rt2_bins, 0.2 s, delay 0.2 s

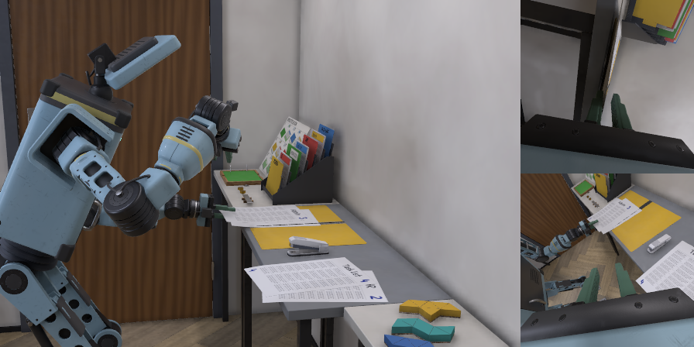R 435 -250 329, 19 73 -65, 93 -35 -14, 30. L 527 266 22, 99 0 -15, 15 0 99, 16. Base. Camera 246 -1896 641, 17 96 -21, 98 -17 1

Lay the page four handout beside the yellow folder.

0 128 128 128 128 128 128 186 109 128 129 128 130 128 218 128 128 128
